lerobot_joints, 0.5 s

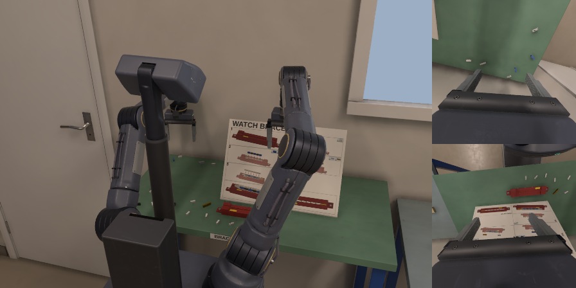R joints 6 1 22 80 -20 104 12, 365 -256 282, 0 0 -100, 0 100 0, 110. L joints -11 47 -9 44 -14 91 14, 615 216 131, 0 0 -100, -17 99 0, 99. Torso joints 483. Base. Camera -766 -379 887, 84 27 -47, 29 -96 -3
{"right_j1.pos": 6.3, "right_j2.pos": 1.0, "right_j3.pos": 22.1, "right_j4.pos": 80.2, "right_j5.pos": -20.2, "right_j6.pos": 103.6, "right_j7.pos": 11.9, "right_grip.pos": 100, "left_j1.pos": -10.7, "left_j2.pos": 46.6, "left_j3.pos": -8.9, "left_j4.pos": 43.9, "left_j5.pos": -13.7, "left_j6.pos": 91.2, "left_j7.pos": 14.0, "left_grip.pos": 90, "t1.pos": 483.3, "forward.pos": 0.0, "left.pos": 0.0, "turn_left.pos": 0.0}

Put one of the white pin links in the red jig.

{"right_j1.pos": 6.3, "right_j2.pos": 1.0, "right_j3.pos": 22.1, "right_j4.pos": 80.2, "right_j5.pos": -20.2, "right_j6.pos": 103.6, "right_j7.pos": 11.9, "right_grip.pos": 100, "left_j1.pos": -10.0, "left_j2.pos": 46.9, "left_j3.pos": -9.6, "left_j4.pos": 45.6, "left_j5.pos": -14.4, "left_j6.pos": 85.6, "left_j7.pos": 15.1, "left_grip.pos": 54, "t1.pos": 483.3, "forward.pos": 0.0, "left.pos": 0.0, "turn_left.pos": 0.0}
